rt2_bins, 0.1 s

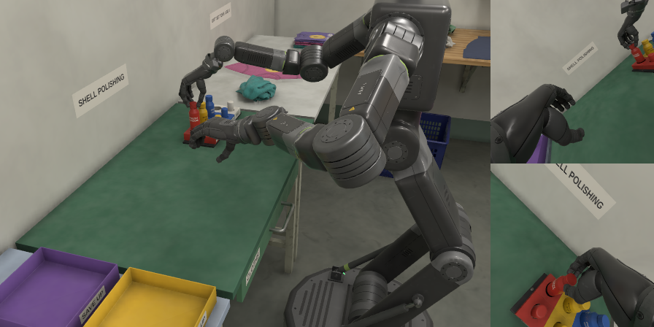R 652 -154 920, 4 3 -100, 98 20 5, 19, tips 15 29 124, 21 63 126, 4 63 125, -12 57 121, -27 59 109. L 425 256 981, 47 -12 -87, -85 22 -49, 51, tips 15 -14 124, 21 -80 126, 4 -79 126, -12 -80 121, -28 -82 109. Base. Camera 11 1246 1553, 27 -83 -50, -95 -30 -1

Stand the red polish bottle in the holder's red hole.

0 128 128 127 128 128 128 244 128 128 128 128 128 128 128 128 128 128 128 128 128 128 128 128 128 128 128 128 128 120 128 128 128 128 128 128 128 128 128 128 128 128 128 128 128 128 128 128
